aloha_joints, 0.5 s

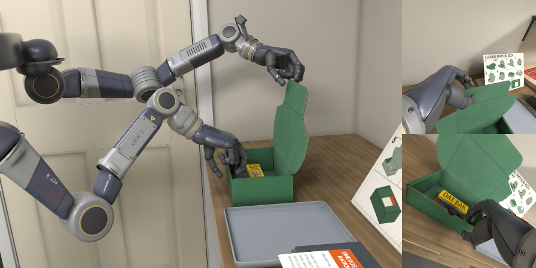R joints -27 41 -12 87 -21 -89 34, 564 33 895, 17 -1 -98, 98 -4 17, 31, tips 15 24 124, 24 70 125, 6 70 125, -10 40 66, -21 39 60. L joints 24 85 -44 39 87 -61 11, 750 148 1098, 10 -71 -69, -98 4 -18, 20, tips 15 -29 124, 24 -65 125, 7 -64 125, -10 -40 66, -21 -39 59. Torso joints 505. Base. Camera 472 -860 1247, 3 96 -27, 100 -5 -6
[0.418, 1.487, -0.771, 0.677, 1.518, -1.062, 0.199, 0.21, 0.015, -0.029, 0.124, 0.024, -0.065, 0.125, 0.007, -0.064, 0.125, -0.010, -0.040, 0.066, -0.021, -0.039, 0.059, -0.471, 0.711, -0.201, 1.518, -0.364, -1.550, 0.586, 0.32, 0.015, 0.024, 0.124, 0.024, 0.070, 0.125, 0.006, 0.070, 0.125, -0.010, 0.040, 0.066, -0.021, 0.039, 0.060, 0.505, 0.000, 0.000, 0.000]

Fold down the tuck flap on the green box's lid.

[0.399, 1.462, -0.779, 0.692, 1.500, -1.032, 0.213, 0.05, 0.015, -0.037, 0.124, 0.024, -0.056, 0.125, 0.007, -0.055, 0.125, -0.010, -0.040, 0.066, -0.021, -0.039, 0.059, -0.476, 0.655, -0.209, 1.540, -0.379, -1.525, 0.610, 0.32, 0.015, 0.024, 0.124, 0.024, 0.069, 0.126, 0.006, 0.070, 0.125, -0.011, 0.040, 0.066, -0.021, 0.039, 0.060, 0.505, 0.000, 0.000, 0.000]
